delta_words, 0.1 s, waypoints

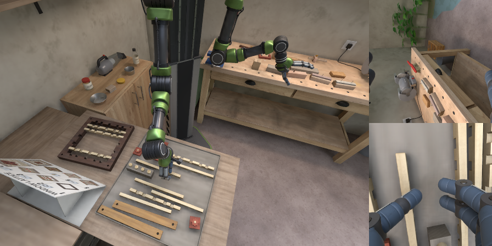R -48 808 376, 11 96 -24, -33 -20 -92, 19, tips 0 -19 146, 12 17 146, -12 18 147. L 711 565 904, 87 42 -27, -40 91 13, 126, tips 0 75 145, 12 -74 147, -12 -74 147. Base. Camera 882, 3 75 66, 100 -4 0

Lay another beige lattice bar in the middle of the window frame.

R right 87 down 11 away 100 tipaway 4 cw 1 tipright 1 close 1t500500500i500500500m500500500 L up 1i500500500m500500500 B500500500
